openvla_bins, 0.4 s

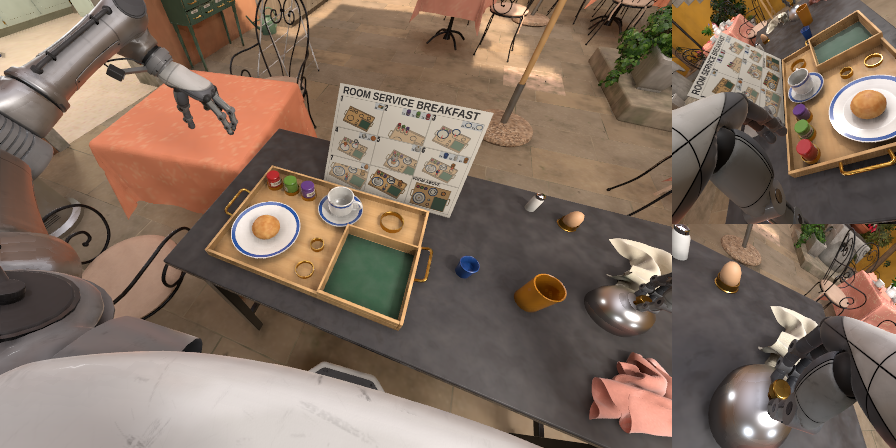R 670 167 557, 0 58 82, 72 -57 40, 15, tips 16 35 134, 26 67 135, 7 65 135, -11 44 65. L -333 -258 681, 0 58 81, -100 -7 6, 95, tips 10 5 134, 26 -106 136, 6 -107 135, -11 -44 71. Base. Head 14 54. Camera 1458, 0 -58 -81

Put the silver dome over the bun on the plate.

127 117 114 128 128 128 2 128 129 129 128 128 128 128 127 128 128 129 126 128 128 128 128 128 128 234 128 128 128 128 128 128 128 128 128 128 128 128 128 128 128 128 128
